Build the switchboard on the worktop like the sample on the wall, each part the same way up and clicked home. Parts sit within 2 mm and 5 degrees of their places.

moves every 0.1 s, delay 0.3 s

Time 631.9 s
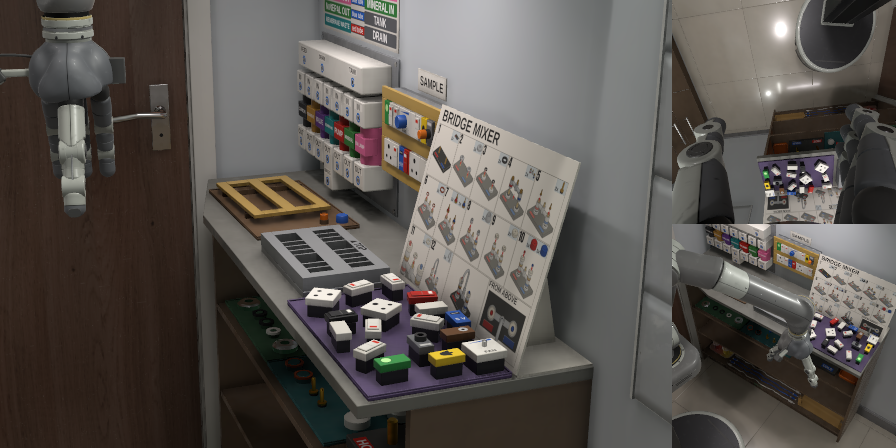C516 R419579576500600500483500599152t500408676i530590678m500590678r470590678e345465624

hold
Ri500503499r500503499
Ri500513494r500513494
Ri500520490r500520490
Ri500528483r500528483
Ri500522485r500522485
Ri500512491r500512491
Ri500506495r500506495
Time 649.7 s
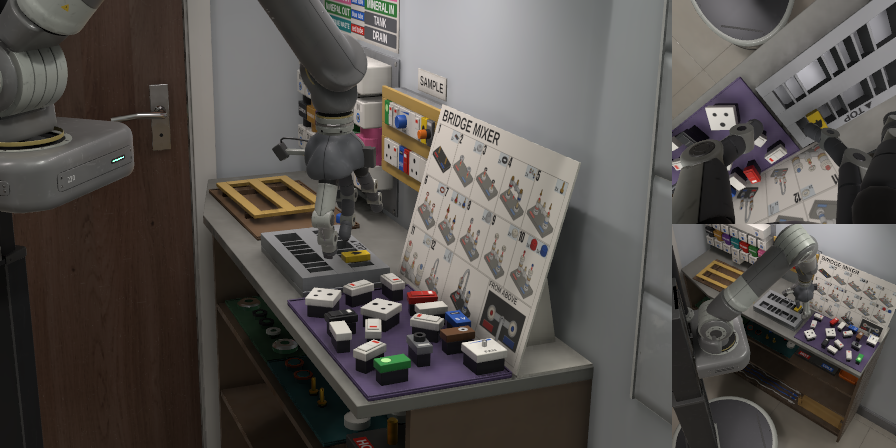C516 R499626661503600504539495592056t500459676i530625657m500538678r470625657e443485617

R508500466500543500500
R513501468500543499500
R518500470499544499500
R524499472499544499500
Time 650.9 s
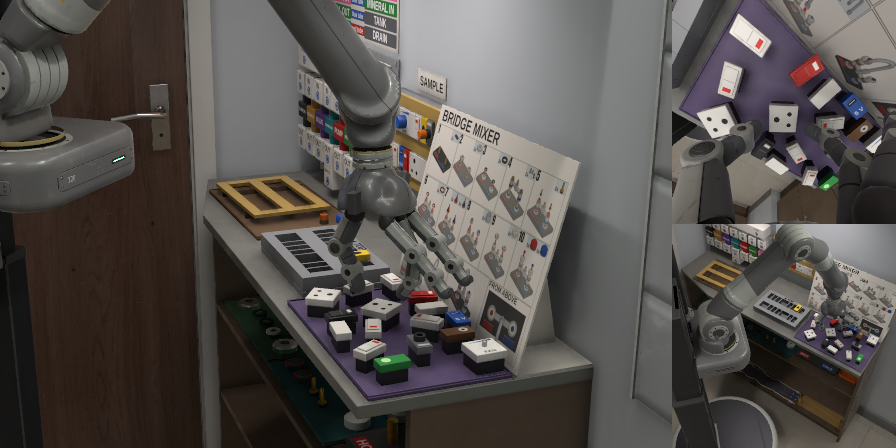C516 R516633625506600495583492445056t500459676i530625657m500538678r470625657e448488622

hold
hold
hold
hold
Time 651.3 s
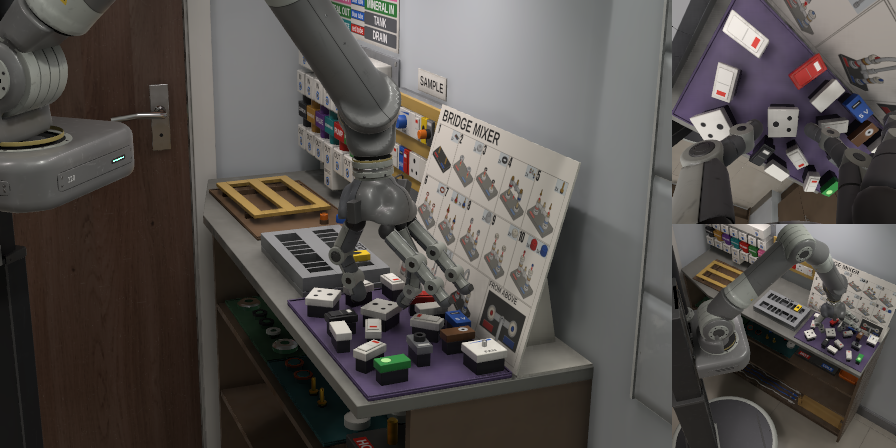C516 R516635625507600495583491445056t500459676i530625657m500538678r470625657e449489622

R500509500t500505500m500495500
R500516500
R500513500t500505500m500495500
Rt500505500m500495500
Rt500501500m500498500
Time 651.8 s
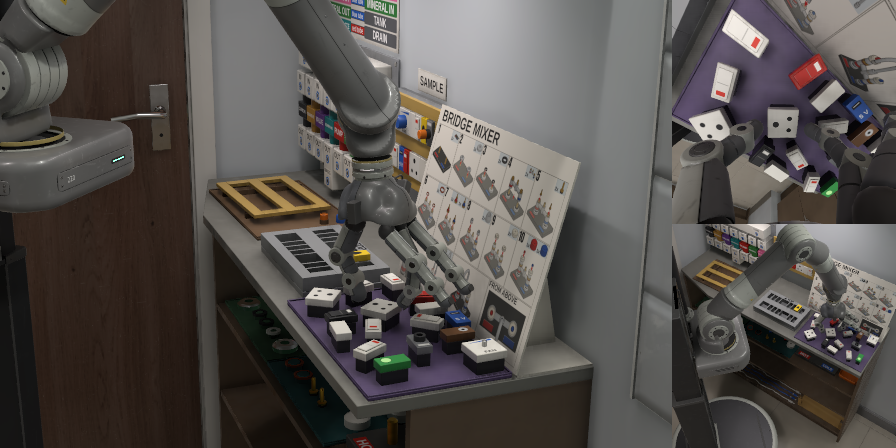C516 R516636625507600495583491445054t500460676i530625657m500538678r470625657e450490622

R500497500t500510498i500497503m500485496r500497503
R500483500t500522493i500493506m500468488r500493506
R499467502500501500500t500531488i500493506m500456479r500493506
R494462512500509500500t500527490i500492506m500462484r500492506e479478509
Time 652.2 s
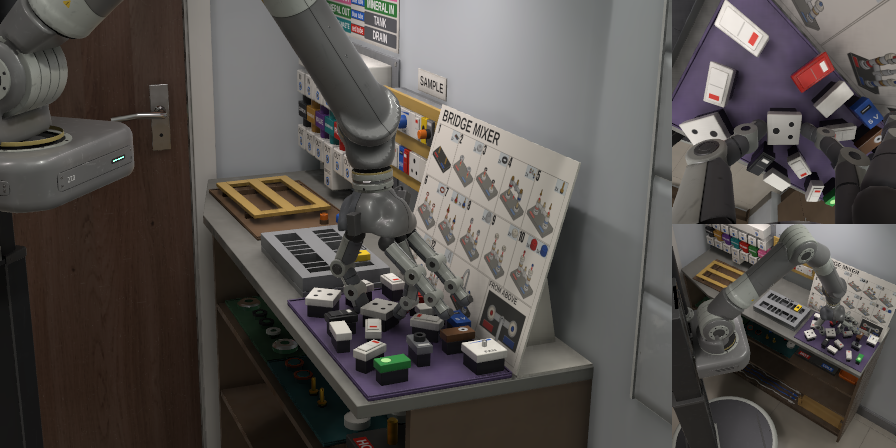C516 R516640625507600495583491445044t500465676i530625657m500532678r470625657e451492622

R489468524500518500500t500524492i500492506m500466486r500492506e482479520
R484482538500528501500t500521493i500492506m500468488r500492506e489483532
R479495548500535501500t500520494i500492505m500470489r500492505e495489539
R477500551500538500500t500519494i500492505m500472490r500492505
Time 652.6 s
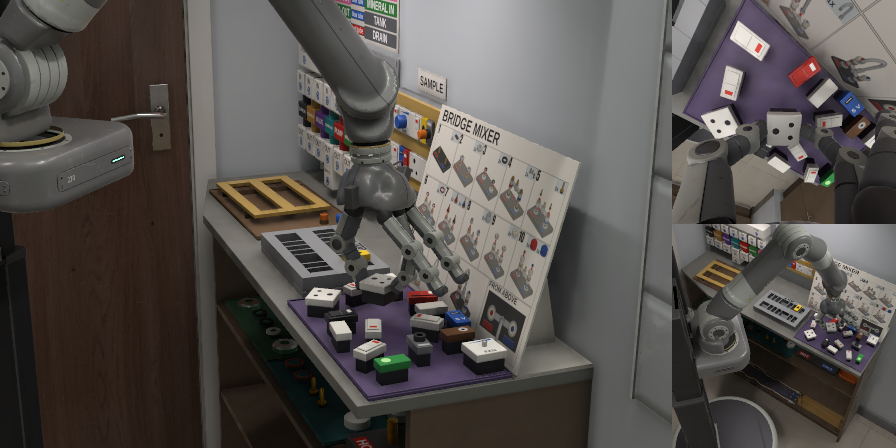C516 R515628627508600495580491441038t500468675i530618663m500529677r470618663e445485624

R478500551500538500500t500518495i500492505m500473491r500492505
R478500550500538501500i500492505r500492505
R477501550500538501500i500492504r500492504
R477500551500538500500t500517495m500474491r500495502
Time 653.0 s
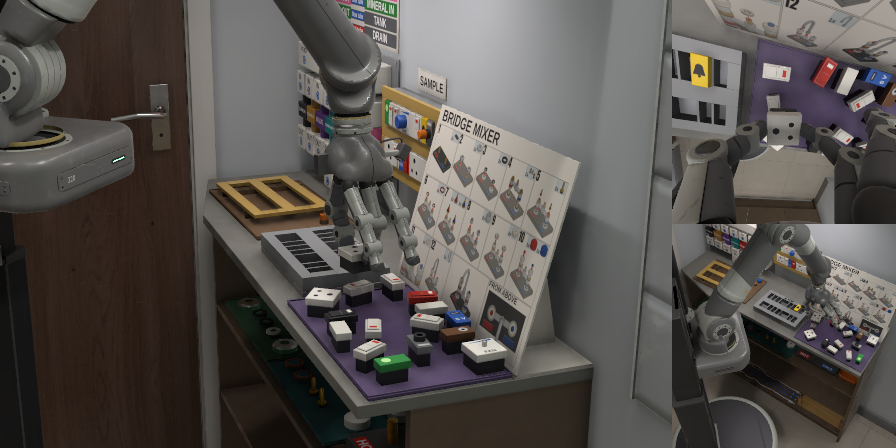C516 R506624646504600492542491410038t500468675i530607670m500529677r470607670e441479639

R478499551500538500500m500475492r500497501
R478499550500539500500t500516495i500496501m500476492r500496501
R478500550500539500500
R478500550500538500500i500498501e492502526
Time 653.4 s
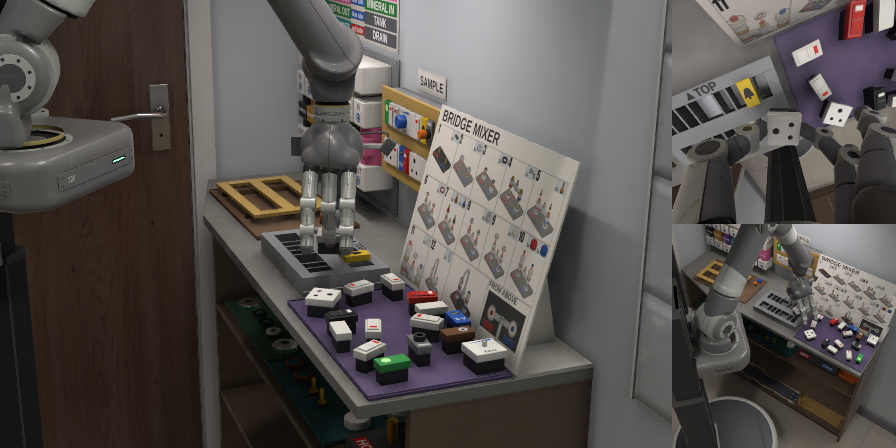C516 R496624668499600491485491401039t500467675i530598675m500529677r470598675e438478656

R478500548500536500500
R482501539500530500500
R486502530501523500500
R488502526501520501500e493503518
